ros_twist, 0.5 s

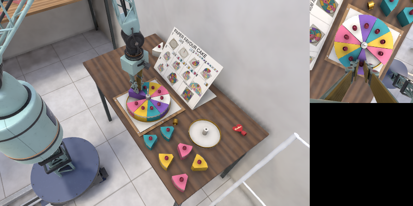R 606 -116 98, 0 0 -100, -95 -30 0, 18. Base. Camera 265 -797 971, 33 49 -80, 83 -56 0

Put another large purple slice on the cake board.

twist: {linear: {x: 0.000, y: 0.002, z: -0.019}, angular: {x: 0.00, y: 0.01, z: 0.00}}
gripper: {position: 0.029}
cmd_vel: {linear: {x: 0.000, y: 0.000}, angular: {z: 0.000}}
